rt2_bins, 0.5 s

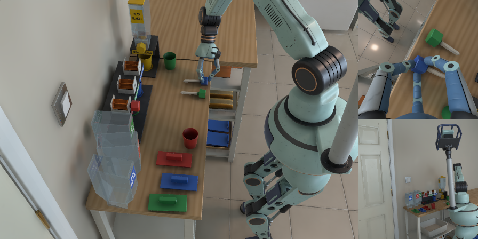R 328 -255 849, 0 50 -87, 100 0 0, 27, tips 0 -15 144, 22 10 146, -22 10 146. Base. Camera 317 843 1878, 7 -64 -76, -99 -10 -1

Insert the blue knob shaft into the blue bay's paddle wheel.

0 138 135 163 114 128 128 235 128 128 128 127 128 127 128 128 128 128 128 128
